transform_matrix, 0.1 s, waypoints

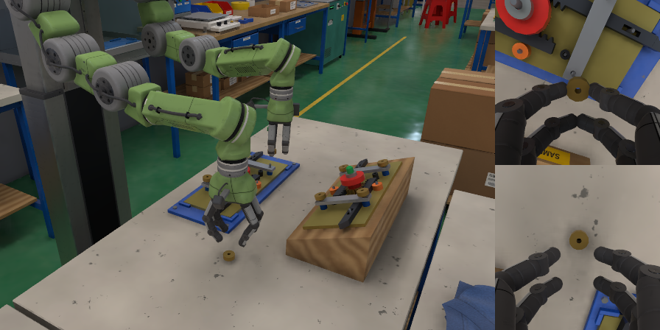R 654 -254 51, 0 0 -100, -97 -24 0, 35, tips 19 -25 147, 18 25 147, -18 26 147, -18 -25 147. L 590 89 93, 0 0 -100, -38 93 0, 18, tips 19 17 146, 18 -17 146, -18 -6 142, -18 6 142. Base. Camera 1057 -899 598, -44 77 -45, 87 50 0
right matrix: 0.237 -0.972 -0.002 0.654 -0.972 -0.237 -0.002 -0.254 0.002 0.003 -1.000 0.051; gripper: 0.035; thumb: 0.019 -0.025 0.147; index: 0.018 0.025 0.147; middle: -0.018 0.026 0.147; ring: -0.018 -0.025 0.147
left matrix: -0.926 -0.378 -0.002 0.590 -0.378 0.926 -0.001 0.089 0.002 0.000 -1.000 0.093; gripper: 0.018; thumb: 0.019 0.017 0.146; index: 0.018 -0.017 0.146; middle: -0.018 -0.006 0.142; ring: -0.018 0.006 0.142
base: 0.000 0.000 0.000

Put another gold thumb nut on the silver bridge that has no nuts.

right matrix: 0.236 -0.972 -0.002 0.652 -0.972 -0.236 -0.002 -0.261 0.001 0.002 -1.000 0.044; index: 0.018 0.025 0.146; middle: -0.018 0.025 0.147; ring: -0.018 -0.026 0.147
left matrix: -0.950 -0.313 -0.003 0.589 -0.313 0.950 0.000 0.085 0.003 0.001 -1.000 0.099; gripper: 0.004; thumb: 0.019 0.006 0.141; index: 0.018 0.000 0.140; middle: -0.018 -0.001 0.139; ring: -0.018 0.000 0.140
